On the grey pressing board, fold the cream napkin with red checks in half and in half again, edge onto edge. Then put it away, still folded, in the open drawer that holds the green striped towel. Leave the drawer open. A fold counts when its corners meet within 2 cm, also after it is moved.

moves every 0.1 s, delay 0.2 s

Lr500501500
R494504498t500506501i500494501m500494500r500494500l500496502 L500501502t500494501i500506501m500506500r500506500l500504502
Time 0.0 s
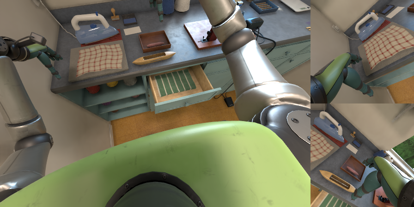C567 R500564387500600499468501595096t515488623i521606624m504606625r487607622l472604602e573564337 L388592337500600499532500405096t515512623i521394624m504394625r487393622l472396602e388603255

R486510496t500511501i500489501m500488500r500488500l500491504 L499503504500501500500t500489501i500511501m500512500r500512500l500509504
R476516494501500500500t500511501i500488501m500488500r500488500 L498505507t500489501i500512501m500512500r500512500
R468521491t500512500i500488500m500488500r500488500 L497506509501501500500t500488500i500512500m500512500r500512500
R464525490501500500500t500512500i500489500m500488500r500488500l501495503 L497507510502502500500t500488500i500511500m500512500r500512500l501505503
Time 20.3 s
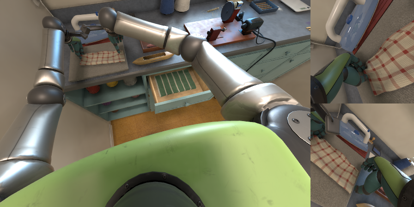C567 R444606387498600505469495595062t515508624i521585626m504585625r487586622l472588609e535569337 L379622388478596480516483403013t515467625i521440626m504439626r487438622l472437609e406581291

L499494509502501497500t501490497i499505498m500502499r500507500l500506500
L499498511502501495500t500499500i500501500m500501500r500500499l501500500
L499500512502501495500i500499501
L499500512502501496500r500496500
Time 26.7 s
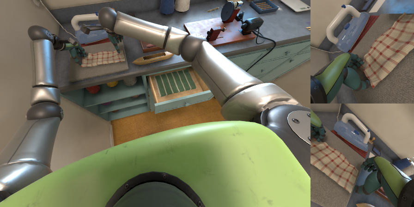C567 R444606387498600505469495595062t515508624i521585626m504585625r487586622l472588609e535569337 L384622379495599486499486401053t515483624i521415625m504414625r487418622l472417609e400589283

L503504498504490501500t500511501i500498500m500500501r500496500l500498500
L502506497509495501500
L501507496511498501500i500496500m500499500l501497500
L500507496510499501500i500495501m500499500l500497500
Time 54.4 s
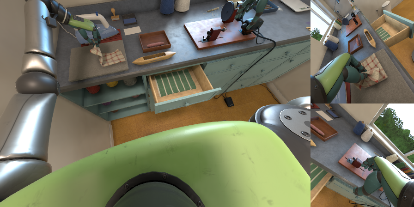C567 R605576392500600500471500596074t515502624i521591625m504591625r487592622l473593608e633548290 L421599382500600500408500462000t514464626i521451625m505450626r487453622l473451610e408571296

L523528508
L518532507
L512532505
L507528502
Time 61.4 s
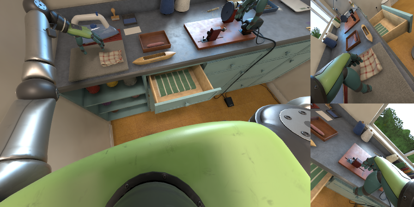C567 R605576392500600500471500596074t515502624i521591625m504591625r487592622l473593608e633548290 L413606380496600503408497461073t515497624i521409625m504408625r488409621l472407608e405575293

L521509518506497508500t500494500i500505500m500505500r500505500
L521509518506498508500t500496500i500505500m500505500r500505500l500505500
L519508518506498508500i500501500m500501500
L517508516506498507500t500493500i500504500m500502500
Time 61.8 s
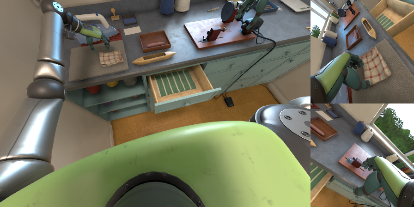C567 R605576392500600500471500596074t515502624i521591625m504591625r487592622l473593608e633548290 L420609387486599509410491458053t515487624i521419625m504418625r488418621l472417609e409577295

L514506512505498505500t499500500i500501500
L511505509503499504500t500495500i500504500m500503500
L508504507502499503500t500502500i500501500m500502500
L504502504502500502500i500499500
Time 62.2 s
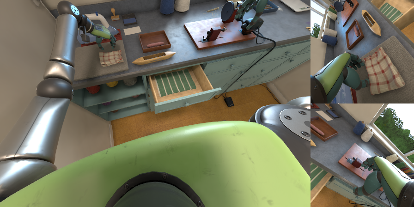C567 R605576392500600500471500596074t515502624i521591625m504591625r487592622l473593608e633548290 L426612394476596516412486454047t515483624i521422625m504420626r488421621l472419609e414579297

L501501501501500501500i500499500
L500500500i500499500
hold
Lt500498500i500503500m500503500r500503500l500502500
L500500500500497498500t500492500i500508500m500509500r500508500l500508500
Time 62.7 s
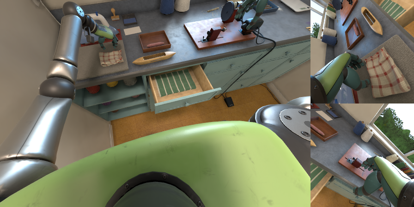C567 R605576392500600500471500596074t515502624i521591625m504591625r487592622l473593608e633548290 L428613395474595517413484454048t515484624i521422625m504422626r488421621l472419609e416579297

L501501499500494496500t500488500i500512500m500512500r500512500l500512500
L502503498501492494500t500489500i500512500m500513500r500512500l500512500
L502503498501490493500t500491500i500505500m500506500r500505500l500505500
L503503498501488491500t500498500i500505500m500504500r500505500l501505500
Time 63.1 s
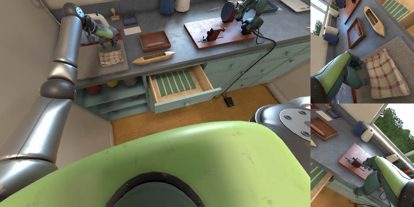C567 R605576392500600500471500596074t515502624i521591625m504591625r487592622l473593608e633548290 L428613395476596516415488449029t515476624i521431626m504432626r488430622l472428609e415580297

L503503498502487491500t500497500
L503503497502486491500t500499499m500502499
L502503498501487491500t500493499i500504499m500503499l500501500
L502503498501488491500t500501500i500501500m500501500
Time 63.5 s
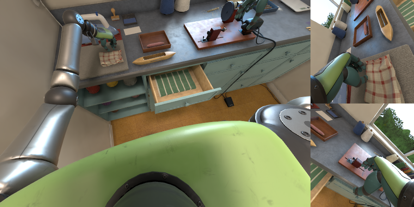C567 R605576392500600500471500596074t515502624i521591625m504591625r487592622l473593608e633548290 L430615394486598515425500433018t515471624i521437626m504437626r488436622l473434609e414586293

L501504498501489492500t500496499i500503499m500501500
L502508498501493495500t500502500i500498500m500499500
L503512499501497498500t500501501m500499500
L502513499
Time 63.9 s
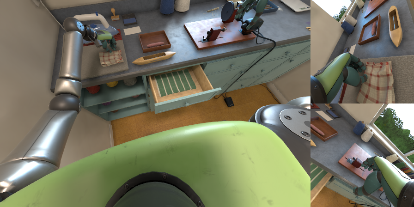C567 R605576392500600500471500596074t515502624i521591625m504591625r487592622l473593608e633548290 L431616393496599515439509422013t515467623i521440625m504439625r488437622l473435609e414593289

L501511500500499500500
L500509500
L500507500
L499504500
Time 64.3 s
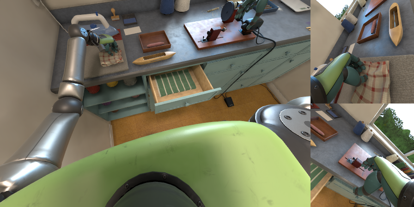C567 R605576392500600500471500596074t515502624i521591625m504591625r487592622l473593608e633548290 L432621393496599515440510420016t515469625i521438625m504438625r488437622l473435609e415596287

L500503500
hold
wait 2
L503503504498500501500t500503499i500497500m500497500r500497500l500497500
L506504508496500503500t500509499i500492500m500491500r500492500l500492500
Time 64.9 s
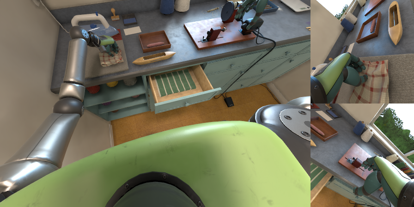C567 R605576392500600500471500596074t515502624i521591625m504591625r487592622l473593608e633548290 L432623393496599515440510420016t515469625i521438625m504438625r488437622l473435609e415596287

L506503508496501503500t500514499i500489500m500488500r500490500l500490500
L505503506497501502500t500512499i500489500r500491500l500491500
L503503504497500502500t500509500i500490501
L501503502496500503500t500507500i500492500
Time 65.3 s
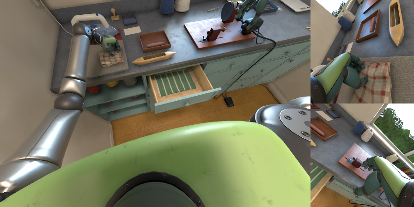C567 R605576392500600500471500596074t515502624i521591625m504591625r487592622l473593608e633548290 L433623395493599511440505420031t515477624i521432625m504430625r488430622l473428609e417592290

Lt500505501i500493501
L500502500t500503501i500493501
L500495500499500501500t500496501i500499501m500501500r500505500l500504500
L499488500t501489499i500503500m500502499l500505500
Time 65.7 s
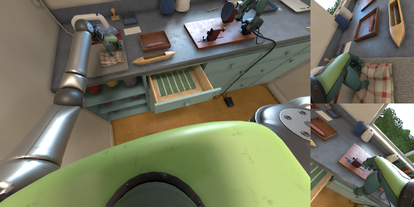C567 R605576392500600500471500596074t515502624i521591625m504591625r487592622l473593608e633548290 L434623396490599507440500420044t515485623i521427624m504425625r488425622l472423609e419589293

L497484500499505503500t501483498i500508499m500503499
L493485499499510505500t501485498i500508499m500503500r500503500l500503500
L491487499500512506500t499505501i500497501m500498501r500496500l500496500
L491489499499513506500i500495501l500495500
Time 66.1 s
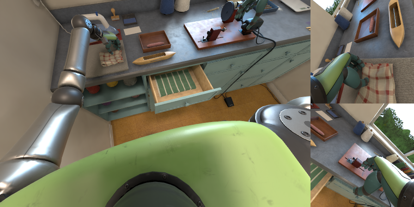C567 R605576392500600500471500596074t515502624i521591625m504591625r487592622l473593608e633548290 L433619396488599506437497422033t516476623i521428625m504427624r488430622l472428609e418587294

L492490499499512506500
L494493499499509504500
L496496499500506503500
L498498500500502501500
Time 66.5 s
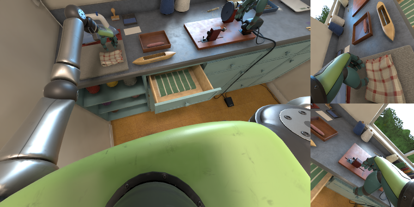C567 R605576392500600500471500596074t515502624i521591625m504591625r487592622l473593608e633548290 L429614395481598508425490435038t515479624i521426626m504426625r488426622l472424609e417581297

hold
hold
L496506495
L490511491499500501500
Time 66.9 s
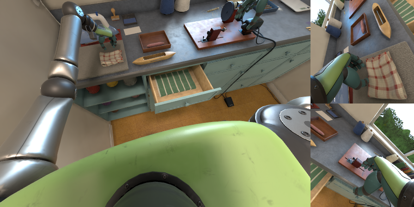C567 R605576392500600500471500596074t515502624i521591625m504591625r487592622l473593608e633548290 L428613395479597508422488439040t514481624i521426626m504425625r488426622l472423609e417579297

L487515489
L489517491499500501500
L494517495
L497514498
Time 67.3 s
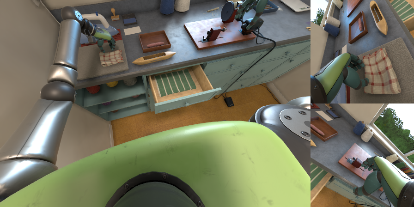C567 R605576392500600500471500596074t515502624i521591625m504591625r487592622l473593608e633548290 L424617392478597508422487439040t514481624i521426626m504425625r488426622l472423609e414583295

L498509499
L497503499
L495503499
L493503499
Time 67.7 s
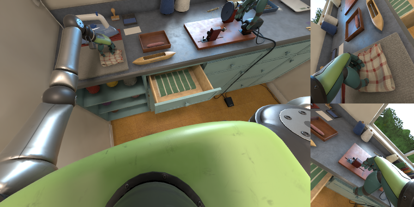C567 R605576392500600500471500596074t515502624i521591625m504591625r487592622l473593608e633548290 L423622391478597507422487439040t514481624i521426625m504425625r488426622l472423609e413585293

L493503498
L493504498
hold
L497503500
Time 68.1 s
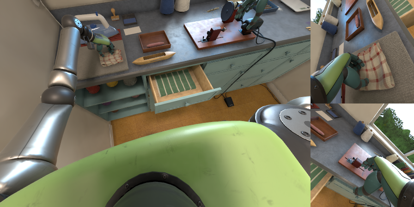C567 R605576392500600500471500596074t515502624i521591625m504591625r487592622l473593608e633548290 L421622390478597508422487439041t515481624i521424626m504425625r488426622l472423609e412585292

L498497500i500503500
L498490499i500504500
L497484498
L497481496i501500500
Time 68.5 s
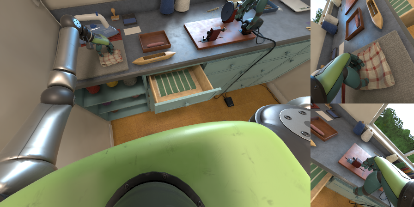C567 R605576392500600500471500596074t515502624i521591625m504591625r487592622l473593608e633548290 L420621390478597507422487439040t514481624i521425626m504425625r488426622l472423609e412585292

L496484495i500499500
L496489494
L498494496
Li500499500
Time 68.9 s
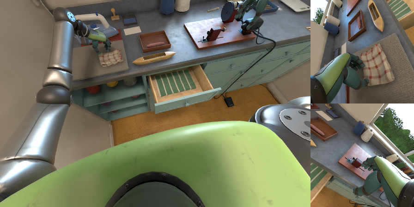C567 R605576392500600500471500596074t515502624i521591625m504591625r487592622l473593608e633548290 L419614388477597507422486439040t515481624i521427626m504425625r488426622l472423609e410584292

hold
hold
L507502506502502498500t500505500i500495500m500495500r500494500l500495500
L515505513503505496500t500508500i500492500m500492500r500491500l501494500
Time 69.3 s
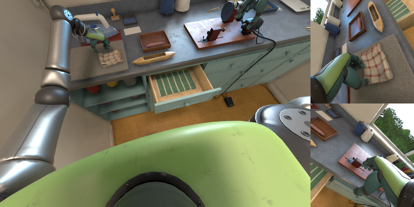C567 R605576392500600500471500596074t515502624i521591625m504591625r487592622l473593608e633548290 L418613387477597507422486439040t515481624i521426626m504425625r488426622l472423609e409584292

L520507516504506494500l501494500
L519508516505506494500l500495500
L517513514504506495500
L512518511503504496500
